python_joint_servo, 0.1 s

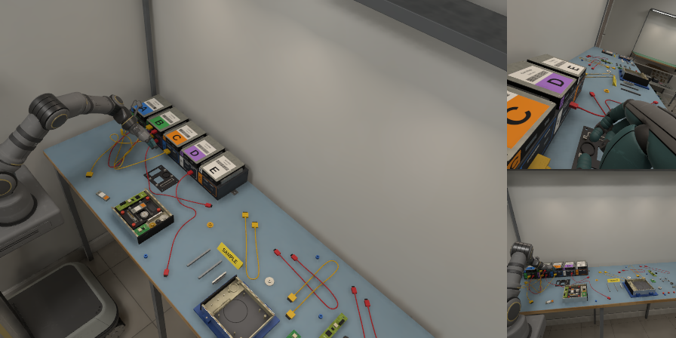R joints 11 44 29 88 102 -72 -20, 590 -50 100, 46 -16 -87, -17 -98 9, 9, tips 14 24 91, 15 55 92, 5 36 62. Torso joints 565. Base. Camera -26 -1078 1203, 54 45 -72, 71 -70 10
arm.servo_j([0.192, 0.764, 0.513, 1.541, 1.782, -1.254, -0.343])
arm.gripper.move(0.009)
arm.move_thumb(0.014, 0.024, 0.091)
arm.move_index(0.015, 0.055, 0.092)
arm.move_middle(0.005, 0.036, 0.062)
torso.move(0.565)
base.move(0.000, 0.000, 0.000)

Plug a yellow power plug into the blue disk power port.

arm.servo_j([0.244, 0.637, 0.564, 1.731, 1.728, -1.085, -0.401])
arm.move_index(0.015, 0.055, 0.091)
arm.move_middle(0.005, 0.036, 0.063)
